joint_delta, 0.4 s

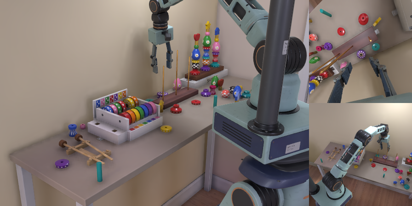R joints 2 53 10 61 -19 61 4, 704 -5 160, 12 -13 -98, -13 98 -15, 65. Torso joints 378. Base. Camera -671 772 591, 82 -44 -36, -47 -88 1

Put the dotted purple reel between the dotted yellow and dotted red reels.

R545609552436480478354500 B500500500
